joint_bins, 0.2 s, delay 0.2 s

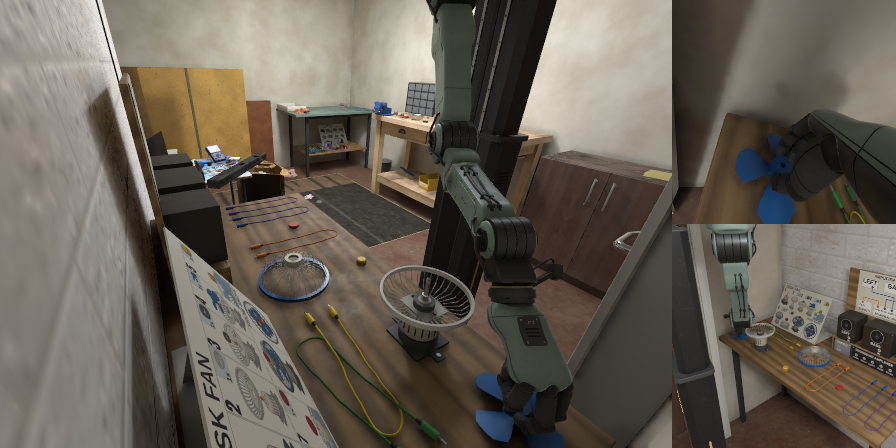R joints -71 26 57 5 -46 -7, 270 642 833, 0 0 -100, 24 97 0, 26, tips 20 35 148, 31 79 150, 8 80 150, -13 48 76. Torso joints 773. Camera 653 840 1301, -27 -85 -46, -96 29 3

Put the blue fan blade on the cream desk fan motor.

129 121 152 129 116 127 24 128 128 128 128 128 128 128 128 128 128 129 126 128
